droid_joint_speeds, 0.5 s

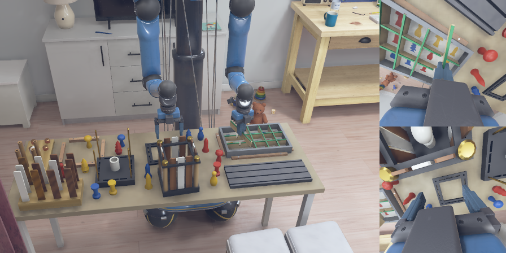R joints -10 -2 122 0 -114 10, 417 -157 162, 10 2 -99, 0 -100 -2, 94. L joints -6 -10 120 0 -109 24, 364 188 105, 0 0 -100, 32 -95 0, 4. Torso joints 736. Base. Camera 1804 -274 1226, -80 12 -59, 14 99 1

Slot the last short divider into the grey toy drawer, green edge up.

[0.00, 0.00, 0.00, 0.00, 0.00, 0.00, 0.00, 0.00, -0.20, 0.08, 0.00, 0.12, -0.57, 1.00, 0.000, 0.000, 0.000, 0.000]
